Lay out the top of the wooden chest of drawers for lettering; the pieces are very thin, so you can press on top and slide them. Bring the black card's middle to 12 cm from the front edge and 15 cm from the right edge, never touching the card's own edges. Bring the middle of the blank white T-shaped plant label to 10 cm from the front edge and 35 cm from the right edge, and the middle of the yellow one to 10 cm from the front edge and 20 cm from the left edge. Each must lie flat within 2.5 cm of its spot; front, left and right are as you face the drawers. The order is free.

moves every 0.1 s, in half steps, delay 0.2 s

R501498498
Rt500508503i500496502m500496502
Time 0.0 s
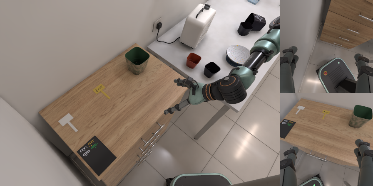C558 R544664348439573530538494592126t500425646i512574647m488574647e636602384 L564713203453573550553478582126t500575645i512426647m488426647e663636172

Rt500532510i500481507m500481507 L501498498
Rt500565508i500458510m500458510 L501498498
Rt500589493i500446508m500446508
Rt500587475i500450502m500450502
Rt500557475i500469499m500469499
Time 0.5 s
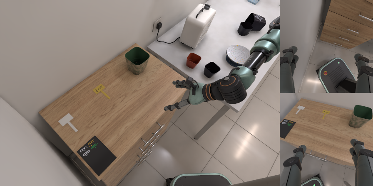C558 R544664348439573530538494592065t500467656i512549655m488549655e636602384 L564713203453573550553478582126t500575645i512426647m488426647e663636172

hold
hold
R498500499t500517488
R489506490504492500500t500516488i500488499m500488499
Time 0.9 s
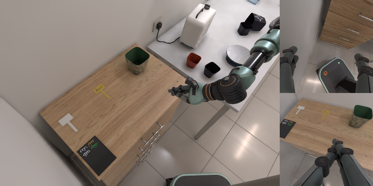C558 R544664348439573530538494592000t500521644i512523657m488523657e636602384 L564713203453573550553478582126t500575645i512426647m488426647e663636172

R479514480509484500500t500517487
R468522470513476502500t500516487i500487498m500487498
R460526464514472503500t500517486i500489499m500489499
R453530461517468502500t500518485
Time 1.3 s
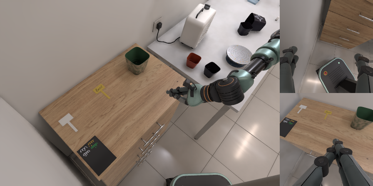C558 R541666346437572528531490595000t500520644i512524658m488524658e645619370 L564713203453573550553478582126t500575645i512426647m488426647e663636172

R449530459517466502500t500519484i500491499m500491499
R451530460517466502500i500489499m500489499
R450532462517466502500t500518484
R452532462517466502500t500519484
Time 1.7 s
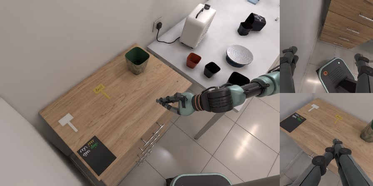C558 R531672337430568521509479597000t500520643i512524658m488524658e647636347 L564713202453573550553478582126t500575645i512426647m488426647e663636172

R451530464517466502500t500520482i500489499m500489499
R451530464517466502500t500519483
R451530464517466502500t500520482
R450530466517466502500t500519482
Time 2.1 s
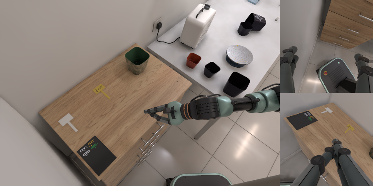C558 R520679329425566512486467593000t500519643i512522658m488522658e641644334 L564713202453573550553478582126t500575645i512426647m488426647e663636172

R450530466517464502500t500517484i500490499m500490499
R450530466517464502500t500519482
R449532468517466502500t500519482
R451530469517466502500t500517484i500491499m500491499
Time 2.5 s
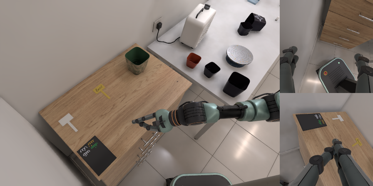C558 R509686321423564500464456582000t500519643i512522658m488522658e632647328 L564713202453573550553478582126t500575645i512426647m488426647e663636172

R451530469518466500500t500519482
R450530470516466499500t500517483i500492499m500492499
R450530470515466501500t500516484
R452530471517468502500t500517483
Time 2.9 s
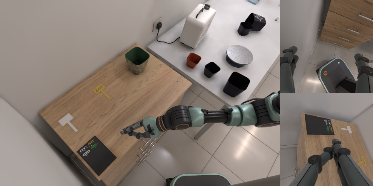C558 R498693314424564490446446564000t500518642i512522658m488522658e620649324 L564713202453573550553478582126t500575645i512426647m488426647e663636172

R450530470517468502500t500517483
R447530471517466502500
R449532472517466502500
R448532474518464500500t500518483
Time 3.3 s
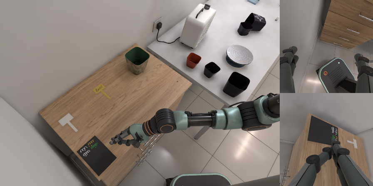C558 R487700307427565479434439543000t500516642i512520657m488520657e607649321 L564713202453573550553478582126t500575645i512426647m488426647e663636172

R450532475518466500500t500518483
R455528478515470501500
R467524481513476502500t500520481
R481514488508486502500t500519483
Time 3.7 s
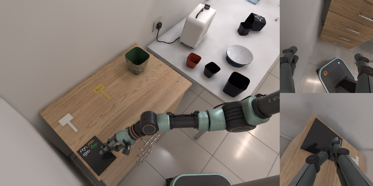C558 R476707301433568470426435518000t500516642i512520657m488520657e590645319 L564713202453573550553478582126t500575645i512426647m488426647e663636172

hold
Rt500521480
Rt500519483
Rt500521480
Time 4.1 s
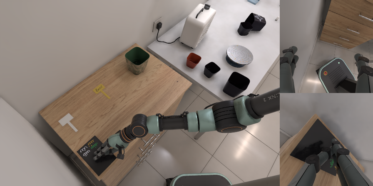C558 R472710299435569467426433508000t500516642i512520657m488520657e586643318 L564713202453573550553478582126t500575645i512426647m488426647e663636172

Rt500519482
R501498503t500517484
hold
hold
